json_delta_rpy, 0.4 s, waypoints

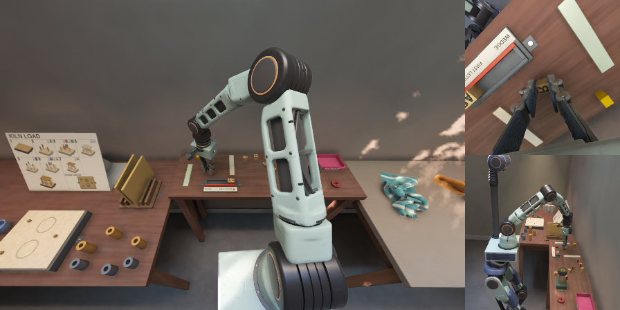R 486 224 36, 0 0 -100, 47 88 0, 21. Base. Camera 0 130 659, 68 -4 -73, -6 -100 0

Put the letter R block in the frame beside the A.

{"arm": {"position": {"x": -8.5, "y": -9.4, "z": 42.6}, "rotation": {"roll": 0.0, "pitch": -0.1, "yaw": -8.5}, "grip": 0.00}, "base": {"forward": -0.1, "left": 0.0, "turn_left": 0.0}}
